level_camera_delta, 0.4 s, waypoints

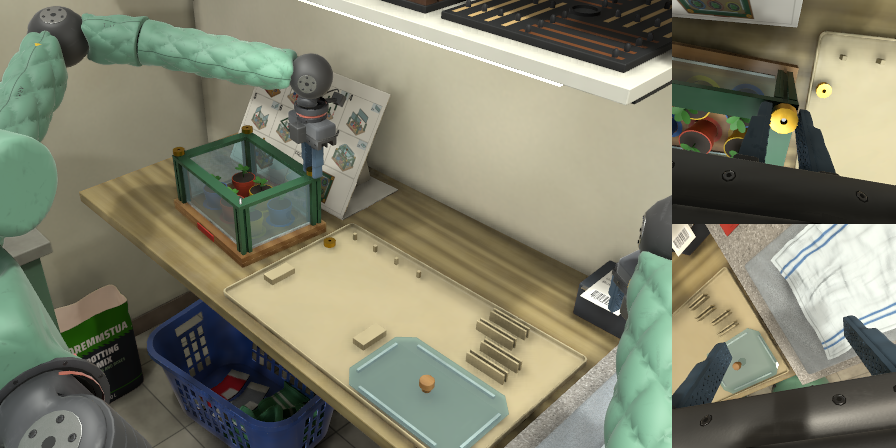R 379 612 674, 15 94 31, 39 23 -89, 110. L -52 761 1374, 0 100 0, 58 0 -81, 24. Base. Camera 920, 0 55 84, 100 0 0

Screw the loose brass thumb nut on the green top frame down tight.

R500500501499500500500 L500500499500602499476 B500500500
